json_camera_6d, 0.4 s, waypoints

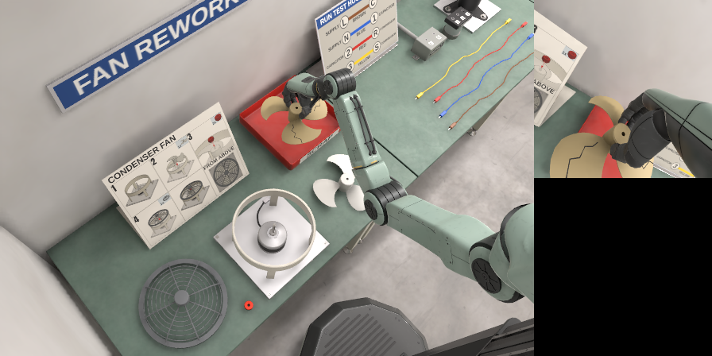R 95 -222 1458, -5 47 88, -59 -72 36, 38, tips 20 28 149, 27 86 150, 5 85 150, -16 79 146. Base. Camera 1406, 5 -46 -89
{"arm": {"position": [0.095, -0.222, 1.458], "rotation": [-0.805, 0.503, -0.315, -0.591, -0.722, 0.359], "gripper": 0.038, "thumb": [0.020, 0.028, 0.149], "index": [0.027, 0.086, 0.150], "middle": [0.005, 0.085, 0.150], "ring": [-0.016, 0.079, 0.146]}, "base": [0.000, 0.000, 0.000]}

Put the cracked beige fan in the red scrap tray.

{"arm": {"position": [0.105, -0.267, 1.538], "rotation": [-0.858, 0.432, -0.277, -0.510, -0.775, 0.373], "gripper": 0.024, "thumb": [0.021, 0.058, 0.140], "index": [0.026, 0.067, 0.145], "middle": [0.006, 0.074, 0.147], "ring": [-0.016, 0.080, 0.146]}, "base": [0.001, 0.000, 0.000]}
